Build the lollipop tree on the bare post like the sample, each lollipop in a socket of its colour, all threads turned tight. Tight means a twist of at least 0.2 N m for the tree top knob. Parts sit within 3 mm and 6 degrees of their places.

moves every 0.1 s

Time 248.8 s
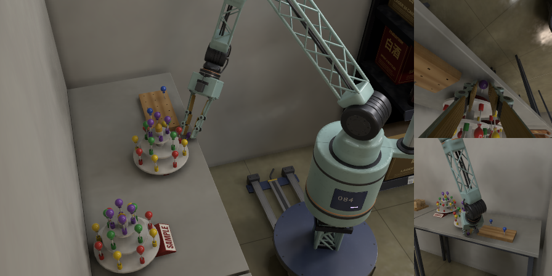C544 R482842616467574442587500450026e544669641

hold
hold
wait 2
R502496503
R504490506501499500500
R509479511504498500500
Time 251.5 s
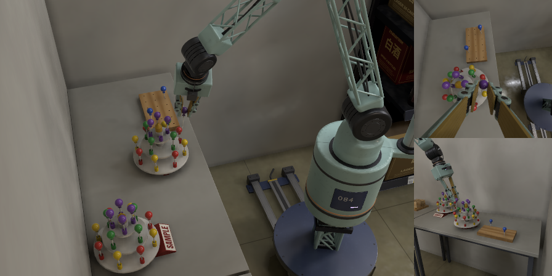C544 R478784581484592536599514509023e580629563

R471491476518493499500
R467497478518493499500
R462505481517493499500
R469513489514494499500
R481518495510496500500
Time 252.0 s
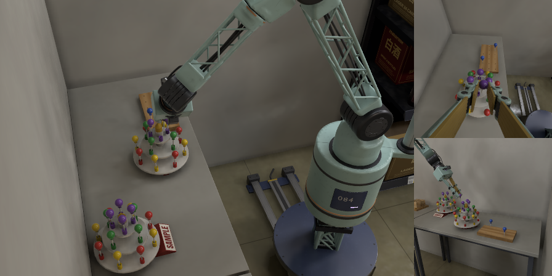C544 R460783570481578560597505524023e562640546

R492516500505497501500
R498511501
R501506502
R501503501
R501501501500500500500
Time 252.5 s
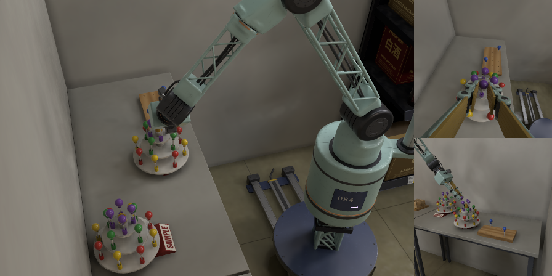C544 R458788570479575563596505527023e557643544

hold
hold
R500504500
R500508499
R500509499
